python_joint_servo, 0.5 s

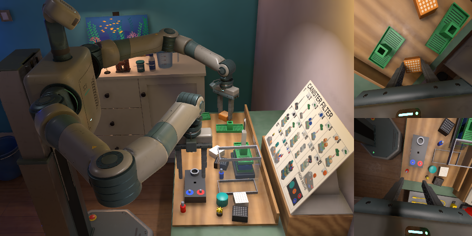R joints 98 56 -93 122 -84 91 -24, 505 -279 990, 0 0 -100, 100 1 0, 63. L joints 88 44 -104 81 90 -74 83, 680 344 834, 0 0 -100, -71 71 0, 53. Torso joints 694. Base. Camera 513 -1119 1720, -5 85 -52, 100 2 -5
right.servo_j([1.705, 0.972, -1.618, 2.132, -1.472, 1.582, -0.427])
right.gripper.move(0.063)
left.servo_j([1.530, 0.769, -1.817, 1.422, 1.577, -1.295, 1.442])
left.gripper.move(0.053)
torso.move(0.694)
base.move(0.000, 0.000, 0.000)

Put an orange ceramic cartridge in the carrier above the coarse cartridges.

right.servo_j([1.703, 0.973, -1.619, 2.133, -1.474, 1.580, -0.427])
left.servo_j([1.576, 0.767, -1.809, 1.445, 1.601, -1.341, 1.486])
left.gripper.move(0.050)
torso.move(0.695)
